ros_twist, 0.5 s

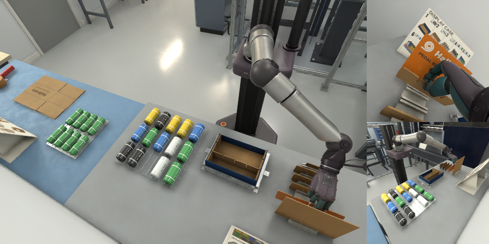R 683 354 93, 30 -3 -95, 95 -11 30, 0, tips 15 40 124, 23 53 125, 7 53 125, -10 41 57, -21 38 54. Base. Camera 1073 85 955, -55 -31 -78, -37 92 -11

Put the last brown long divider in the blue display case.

twist: {linear: {x: -0.127, y: -0.211, z: 0.079}, angular: {x: 0.01, y: 0.07, z: -0.02}}
gripper: {position: 0.000}
thumb: {thumb_x: 0.000, thumb_y: 0.000, thumb_z: 0.000}
index: {index_x: 0.000, index_y: 0.000, index_z: 0.000}
middle: {middle_x: 0.000, middle_y: 0.000, middle_z: 0.000}
ring: {ring_x: 0.000, ring_y: 0.000, ring_z: 0.000}
little: {little_x: 0.000, little_y: 0.000, little_z: 0.000}
cmd_vel: {linear: {x: 0.000, y: 0.000}, angular: {z: 0.000}}
